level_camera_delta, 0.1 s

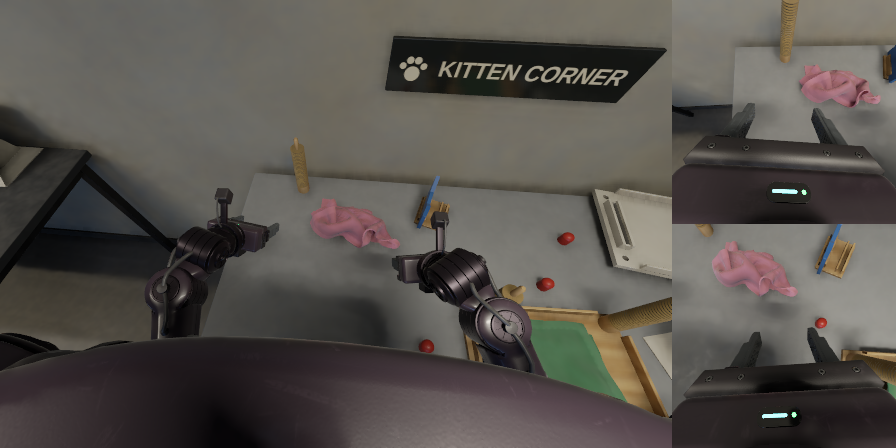R 170 562 248, -4 87 50, 100 0 8, 66. L -192 569 350, 17 71 69, 97 0 -24, 82. Base. Camera 801, 0 85 52, 100 0 0

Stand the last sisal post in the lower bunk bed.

R500500500 L507501527500499500500 B500500500
